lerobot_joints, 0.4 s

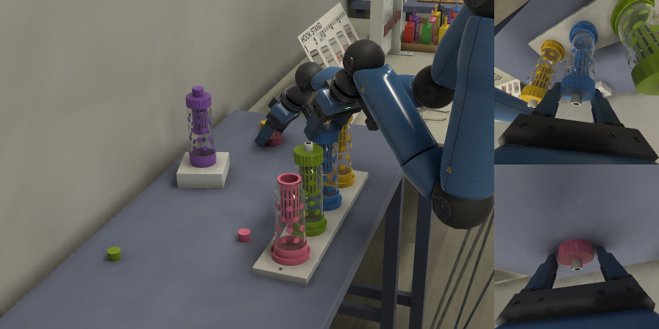R joints 11 19 72 0 -57 0, 665 -334 20, 55 -11 -83, 20 98 0, 75. L joints -37 -1 130 0 -95 0, 423 -42 191, 45 -34 -82, 60 80 0, 57. Torso joints 681. Base. Camera 2 1284 793, 37 -82 -44, -92 -39 -4
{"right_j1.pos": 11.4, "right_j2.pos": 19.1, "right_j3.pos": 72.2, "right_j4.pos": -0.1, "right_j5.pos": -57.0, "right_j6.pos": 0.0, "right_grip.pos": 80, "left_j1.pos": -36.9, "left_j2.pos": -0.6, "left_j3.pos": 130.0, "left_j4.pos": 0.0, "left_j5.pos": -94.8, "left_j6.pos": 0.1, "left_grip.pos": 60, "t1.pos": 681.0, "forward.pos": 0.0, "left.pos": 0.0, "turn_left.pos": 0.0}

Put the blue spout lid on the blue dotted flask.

{"right_j1.pos": 11.4, "right_j2.pos": 19.1, "right_j3.pos": 72.3, "right_j4.pos": -0.1, "right_j5.pos": -57.1, "right_j6.pos": 0.0, "right_grip.pos": 51, "left_j1.pos": -36.9, "left_j2.pos": -0.6, "left_j3.pos": 129.7, "left_j4.pos": 0.1, "left_j5.pos": -94.8, "left_j6.pos": 0.1, "left_grip.pos": 83, "t1.pos": 680.8, "forward.pos": 0.1, "left.pos": 0.1, "turn_left.pos": 0.0}
